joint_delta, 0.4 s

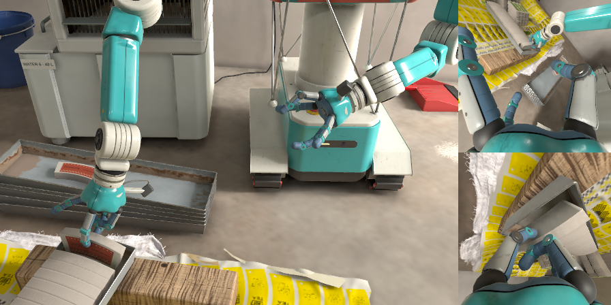R joints 63 51 -81 42 64 -35 43, 566 -543 154, 21 -31 -93, 94 -21 28, 18, tips 0 -4 123, -17 0 79, 0 28 125, -97 0 108. L joints 31 -1 -35 88 -131 35 -60, 434 -147 336, 30 -89 -34, -1 -36 93, 71, tips 0 42 123, 96 0 108, 0 -43 123, -96 0 108. Torso joints 25. Camera 1181 -248 767, -83 -3 -55, -3 100 0

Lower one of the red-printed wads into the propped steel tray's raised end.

R492441518393543526423485t500508495i500500500m500486495r500500500 L500500500500502499499500t500499500i500500500m500500500r500500500
